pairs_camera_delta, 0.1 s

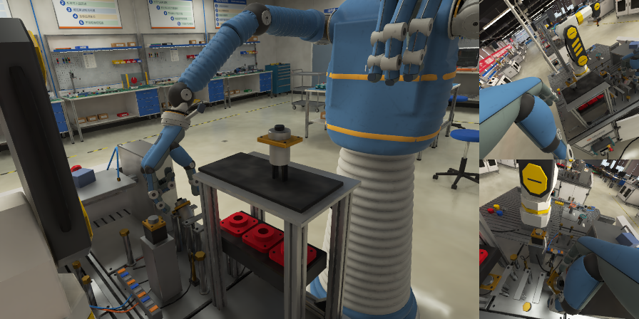R -183 116 898, 36 90 25, -81 44 -40, 49, tips 26 23 198, 26 127 200, 10 70 120, -18 65 107. L 315 -183 573, 6 93 36, 72 -28 63, 154, tips 27 17 196, 37 -167 198, 7 -168 200, -22 -169 194. Camera 1498, -6 -93 -35

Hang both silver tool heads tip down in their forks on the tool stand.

R: position x=+5 y=+14 z=+3 rotation rx=+0.1 ry=-0.1 rz=+0.9 grip=+1 thumb thumb_x=+0 thumb_y=+0 thumb_z=+0 index index_x=+0 index_y=+0 index_z=+0 middle middle_x=+0 middle_y=+0 middle_z=+0 ring ring_x=+0 ring_y=+0 ring_z=+0 | L: position x=+1 y=-1 z=+1 rotation rx=-0.1 ry=+0.0 rz=+0.1
